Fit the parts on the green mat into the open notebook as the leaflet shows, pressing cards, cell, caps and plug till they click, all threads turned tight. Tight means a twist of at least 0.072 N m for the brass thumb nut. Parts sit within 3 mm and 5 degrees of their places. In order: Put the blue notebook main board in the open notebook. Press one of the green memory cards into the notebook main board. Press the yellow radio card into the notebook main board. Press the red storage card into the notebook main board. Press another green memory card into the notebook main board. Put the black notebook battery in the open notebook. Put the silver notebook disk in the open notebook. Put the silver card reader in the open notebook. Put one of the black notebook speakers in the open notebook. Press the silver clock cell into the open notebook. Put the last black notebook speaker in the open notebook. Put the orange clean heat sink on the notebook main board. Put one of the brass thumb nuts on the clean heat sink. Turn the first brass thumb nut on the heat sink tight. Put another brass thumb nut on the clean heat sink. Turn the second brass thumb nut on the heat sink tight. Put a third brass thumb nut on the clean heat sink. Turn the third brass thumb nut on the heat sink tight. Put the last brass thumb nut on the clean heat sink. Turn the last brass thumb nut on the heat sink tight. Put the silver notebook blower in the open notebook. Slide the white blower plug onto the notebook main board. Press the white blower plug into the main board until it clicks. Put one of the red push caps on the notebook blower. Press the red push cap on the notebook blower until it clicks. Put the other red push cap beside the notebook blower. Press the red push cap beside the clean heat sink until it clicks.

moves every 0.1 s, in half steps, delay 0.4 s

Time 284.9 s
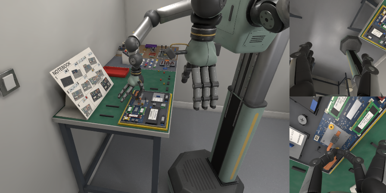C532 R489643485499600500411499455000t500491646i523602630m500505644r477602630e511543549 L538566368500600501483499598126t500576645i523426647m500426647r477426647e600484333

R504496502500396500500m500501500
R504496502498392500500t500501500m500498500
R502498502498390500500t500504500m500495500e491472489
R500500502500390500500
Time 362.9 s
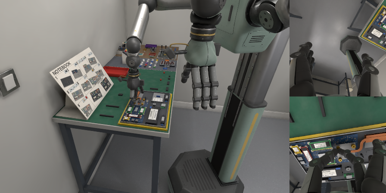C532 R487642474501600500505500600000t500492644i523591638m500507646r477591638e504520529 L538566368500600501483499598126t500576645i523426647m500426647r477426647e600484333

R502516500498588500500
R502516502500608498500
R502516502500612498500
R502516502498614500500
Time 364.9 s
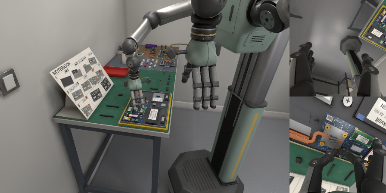C532 R487643474500600500511500401000t500492644i523591638m500505644r477591638e509544538 L538566368500600501483499598126t500576645i523426647m500426647r477426647e600484333

R503516506500604498500e504512498
R505516506500566498500e504514498
R505516506
hold
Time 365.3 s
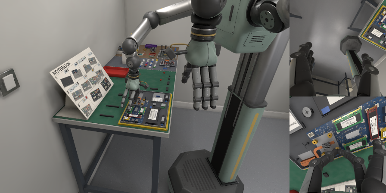C532 R487643474500600500433500426000t500491644i523591638m500505644r477591638e509544538 L538566368500600501483499598126t500576645i523426647m500426647r477426647e600484333

R505516506502502500500
hold
hold
R505504506e498492498
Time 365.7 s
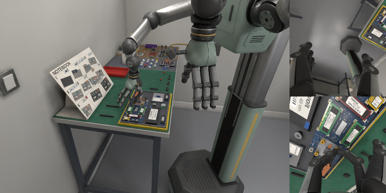C532 R486643474500600499410500457000t500491644i523591638m500505644r477591638e510545538 L538566368500600501483499598126t500576645i523426647m500426647r477426647e600484333

R505492506500494500500t500501499i500503498m500500501r500503498e492476499
R502492504500456500500t500499500i500508494m500502501r500508494e492472497
R502494504500414500500t500497500i500511492m500504501r500511492e491470491
R504496502498394500500t500497501i500509493r500509493
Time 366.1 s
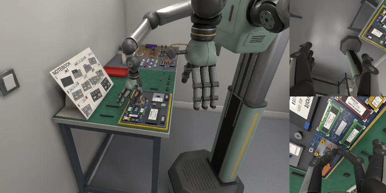C532 R487643474500600500410500457000t500491644i523591638m500505644r477591638e509544538 L538566368500600501483499598126t500576645i523426647m500426647r477426647e600484333

R502496500498390500500t500501501m500500501
R500498502500390500500t500504500m500496500
R502500502500390500500t500505500e492470483
R502498502500392500500t500502499m500499499
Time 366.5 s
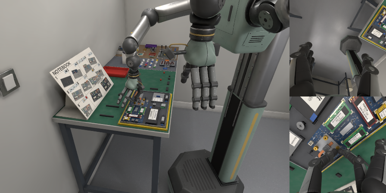C532 R487642474500600500437500422001t500490644i523599632m500508646r477599632e507538538 L537566368500600501483499598126t500576645i523426647m500426647r477426647e600484333

R500498502500390500500t500504499i500498502m500495498r500501499
R500498502500392500500t500504498i500496503r500499501
R502498502500392500500i500495504r500498502e496468480
R502498502498388500500i500496503r500498502
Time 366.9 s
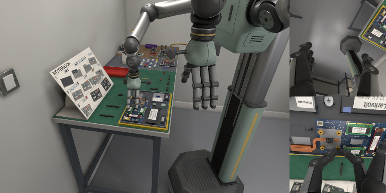C532 R487642474500600500516500401000t500492645i523603629m500507647r477600632e506531535 L538566368500600501483499598126t500576645i523426647m500426647r477426647e600484333

R502500502498390500500t500503499i500494505m500495498
R502500502500392500500i500494505r500498501
R500498502500390502500i500495504e498484484
R502498502500390502500i500499500e499498494
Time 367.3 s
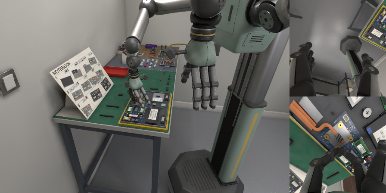C532 R487642474500600500584500446000t500493645i523598633m500507646r477598633e505524531 L538566368500600501483499598126t500576645i523426647m500426647r477426647e600484333

R502498502500392500500i500501499e499502494
R502498502500390500500i500500499e502496496
R502500502498390500500i500498501e500504500
R502500502500390500500m500496498e500510500
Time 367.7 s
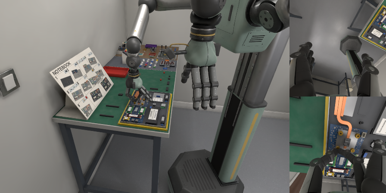C532 R487642474500600500597500526000t500493645i523593637m500507646r477593637e504521529 L538566368500600501483499598126t500576645i523426647m500426647r477426647e600484333

R500498502500392500500t500502498
R502498502500392500500i500499501e499500494
R502500502500396500500t500502499e500510500
R502514504500436500500e502524504
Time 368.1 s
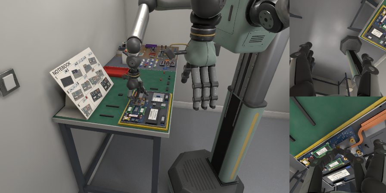C532 R487642474500600500545500589000t500493645i523592637m500507646r477591638e505521529 L538566368500600501483499598126t500576645i523426647m500426647r477426647e600484333

R500522504498486500500
R502518504498544500500
R502516502500588500500
R502516502500608498500
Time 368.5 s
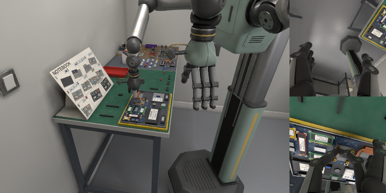C532 R487642474501600500470500596000t500492644i523591638m500506646r477591638e505522529 L538566368500600501483499598126t500576645i523426647m500426647r477426647e600484333

R502516502500612498500
R502516502500612500500t500504499m500496501
R504516504500614500500
R504516504500612500500
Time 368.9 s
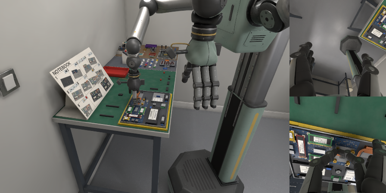C532 R487643474500600500510500600000t500492645i523591638m500506644r477591638e505528532 L538566368500600501483499598126t500576645i523426647m500426647r477426647e600484333

R502516502500612500500e509536505
R502518502500612500500e506526501
R502518502500612500500e506524499
R502518502500612500500
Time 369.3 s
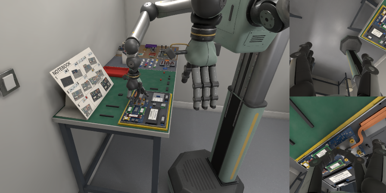C532 R487643474500600500581500559000t500492645i523591638m500505644r477591638e507535536 L538566368500600501483499598126t500576645i523426647m500426647r477426647e600484333

R502518502500612500500
R502518502498612500500
R500518504500612500500
R500518504500614500500e506518497
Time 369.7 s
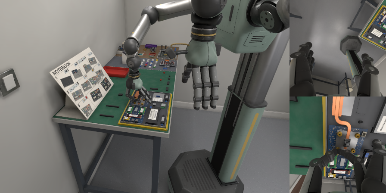C532 R487643474500600500598500479000t500492645i523591638m500505644r477591638e508540537 L538566368500600501483499598126t500576645i523426647m500426647r477426647e600484333

R500518504500614500500e502506496
R500518504500612500500e502506496
R500518504500614500500e504510496
R501516506500614500500e501508494
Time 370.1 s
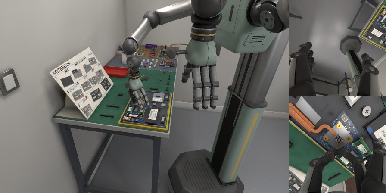C532 R487643474500600500550500414000t500492645i523591638m500505644r477591638e509544538 L538566368500600501483499598126t500576645i523426647m500426647r477426647e600484333

R503516506500612500500e502508496
R503518506500614500500e502508498
R503518506500604500500e504510498
R503516506500568498500e504510498
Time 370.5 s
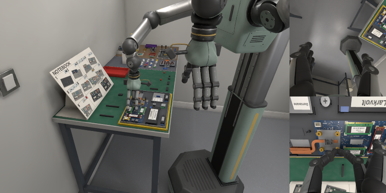C532 R487643474500600500470500405000t500491645i523591638m500504644r477591638e509544538 L538566368500600501483499598126t500576645i523426647m500426647r477426647e600484333

hold
R505518506500506500500
hold
hold
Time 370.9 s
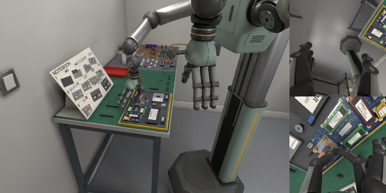C532 R487643474500600500412500452000t500491645i523591638m500504644r477591638e510544538 L538566368500600501483499598126t500576645i523426647m500426647r477426647e600484333

R505504506r500504497
R505494506502494500500t500503499i500503498m500500501r500508494e494482497
R502494504500456500500t500499499i500508494m500503501r500506495e487464491
R500494502500414500500t500497500i500511491m500505501r500505496
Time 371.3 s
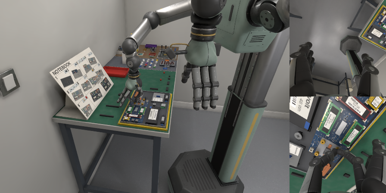C532 R487643474500600499410500457000t500491645i523591638m500504644r477591638e510545538 L538566368500600501483499598126t500576645i523426647m500426647r477426647e600484333

R502496502500396500500t500497500r500505495
R504498502500392500500t500502500m500499500r500506495
R502498502500390500500t500501500m500499500e493468487
R502498502498390500500t500504499i500499501m500495498r500501500
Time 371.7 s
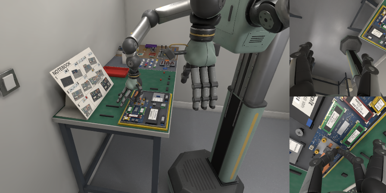C532 R487642474500600500423500436000t500491645i523595635m500507646r477596635e508539538 L537566368500600501483499598126t500576645i523426647m500426647r477426647e600484333

R500498502498390500500i500497502m500495498r500496503
R500500502500392500500i500497503r500495504e494470480
R500498502500390500500t500503499i500496503
R502498500500388500500i500497503r500500499
